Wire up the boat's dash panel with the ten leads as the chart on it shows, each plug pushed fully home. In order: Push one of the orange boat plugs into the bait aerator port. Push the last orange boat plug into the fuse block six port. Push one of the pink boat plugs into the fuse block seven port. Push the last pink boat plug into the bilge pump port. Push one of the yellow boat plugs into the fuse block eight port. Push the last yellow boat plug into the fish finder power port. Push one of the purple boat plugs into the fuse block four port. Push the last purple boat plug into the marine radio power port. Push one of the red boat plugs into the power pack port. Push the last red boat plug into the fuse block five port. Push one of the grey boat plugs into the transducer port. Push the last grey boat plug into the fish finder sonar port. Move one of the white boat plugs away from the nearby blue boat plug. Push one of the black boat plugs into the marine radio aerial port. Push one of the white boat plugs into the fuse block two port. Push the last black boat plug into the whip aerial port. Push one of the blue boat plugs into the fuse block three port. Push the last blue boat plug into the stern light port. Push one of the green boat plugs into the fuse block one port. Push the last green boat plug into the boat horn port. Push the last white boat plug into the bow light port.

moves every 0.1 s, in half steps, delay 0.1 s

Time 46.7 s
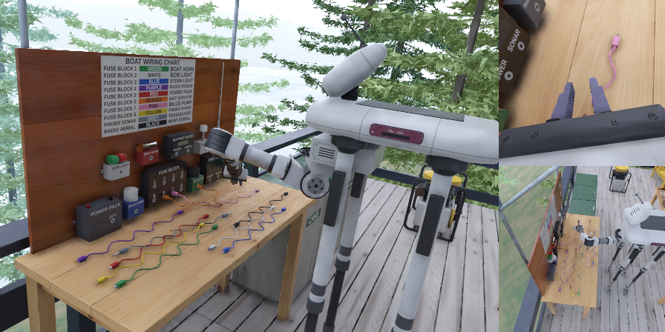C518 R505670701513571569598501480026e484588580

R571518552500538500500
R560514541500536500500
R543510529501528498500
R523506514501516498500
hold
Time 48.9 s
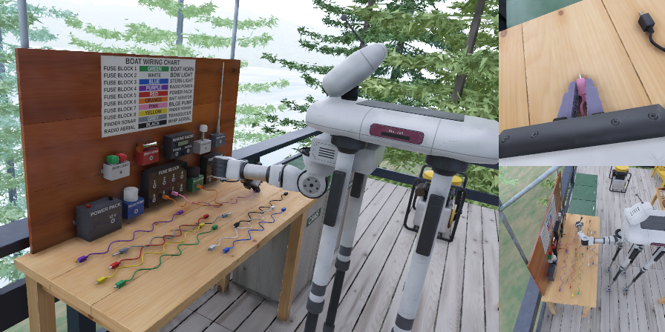C518 R531685723540571558581502442013e489618605

R497490501500494500500
R495474503500482500500
R491454497500474500500
R484436486500472500500
R465436465500472500500
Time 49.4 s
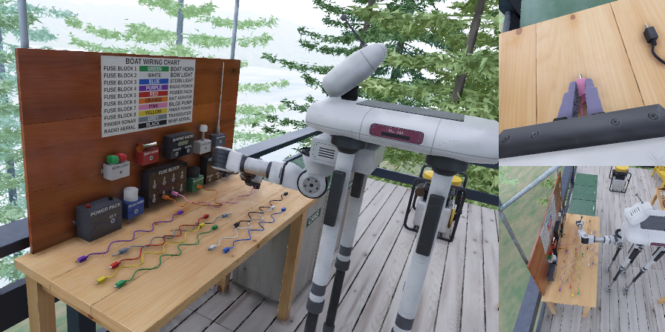C518 R529678723532571563588501453013e488609604

R446448440500472500500
R429466421500470500500
R424480413500470500500e488448411
R422490412500470500500e481486401
R420494412500470500500e482500397
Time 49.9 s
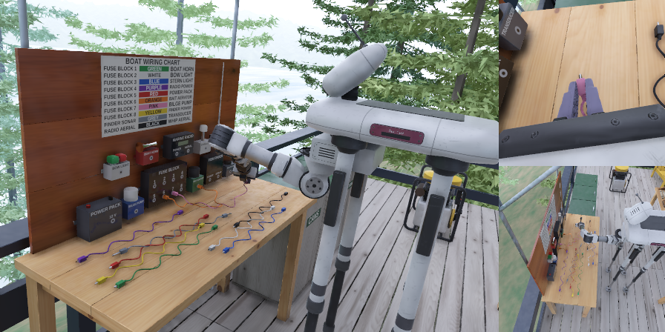C518 R514668705515571569597502477013e487586589

R420492412500472500500
R420492412500472500500
R420492412500472500500
R420492412500472500500e509496404
R423492411500470500500e516492408
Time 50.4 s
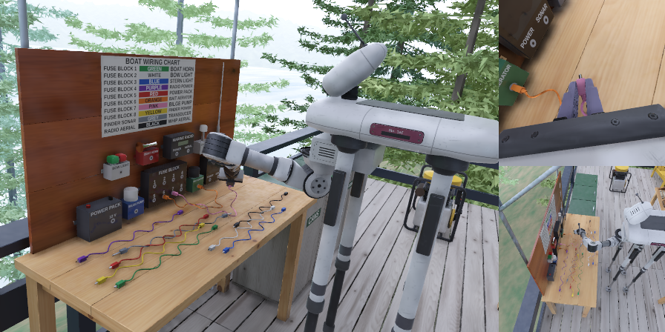C518 R493666682496570571600502503013e484587561

R423492411498470499500e519494412
R421494410498472499500e523500413
R421498410501472498500e526500418
R421502410500472500500e528502423
R421504410500470500500e529504427
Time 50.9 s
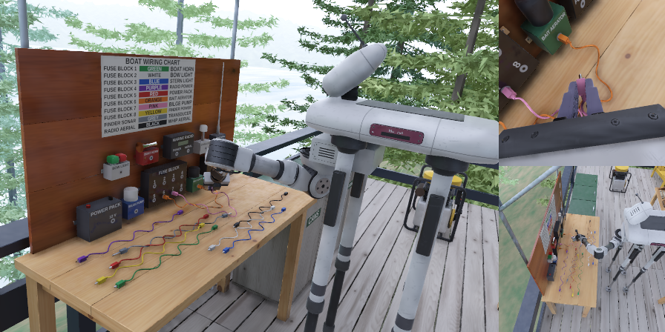C518 R473664658479570568596501529013e490586538

R421508410500470500500e529508432
R419508407500470500500e531506441
R421510408500472500500e531506447
R421510408500472500500e529508451
R421510408500472500500e528508455
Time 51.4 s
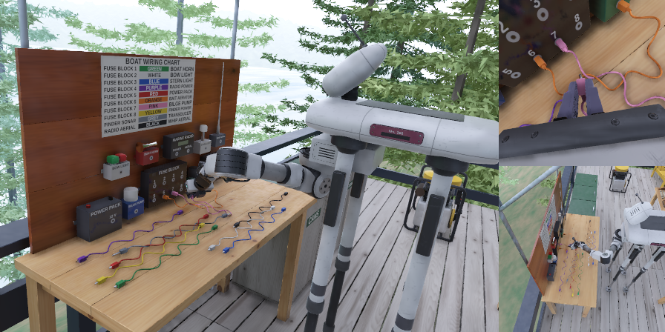C518 R453666634462570560585501552013e497587522

R421510408499470502500e527508458
R423508409499470502500
R421508408500470500500
R418510411500472500500e513514479
R414516416500472500500e506512487
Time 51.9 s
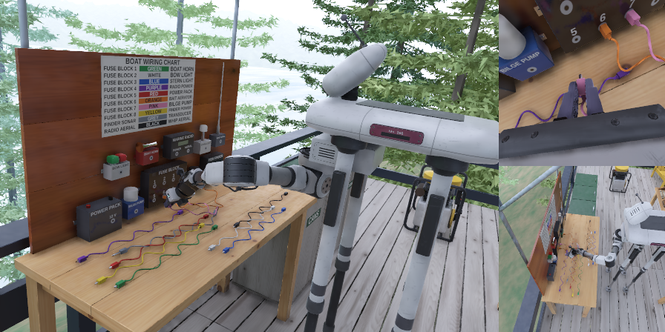C518 R432668610448570548569501573013e504590511

R415520438500472500500e491526503
R422522469500472500500e478540514
R437522498500478500500e470542526
R456518512e475528525
R475510513e483516518
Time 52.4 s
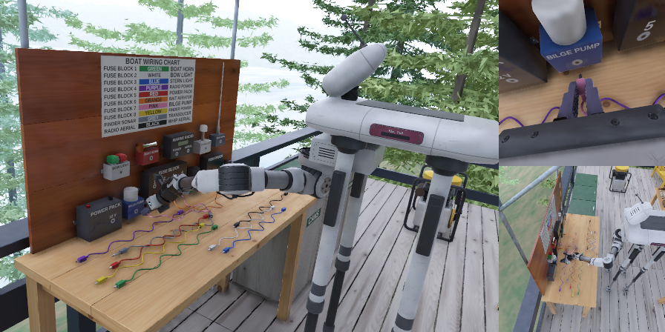C518 R413674600439571536551500586013e501597513

Re493506508
hold
hold
hold
R494502504
R489504507497498501500
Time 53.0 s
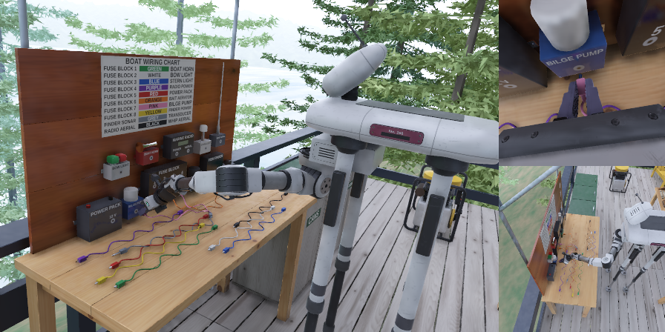C518 R411675601439570536551501586013e499599515

R487502508
R487500508
R487500508
R487502508
R489500509
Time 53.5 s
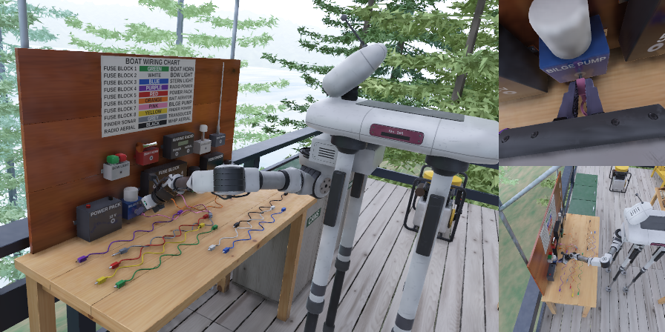C518 R408675603438571534550502587013e497600518

R484502509e491498514
R481502513
R478502514
R476504515
R478504514
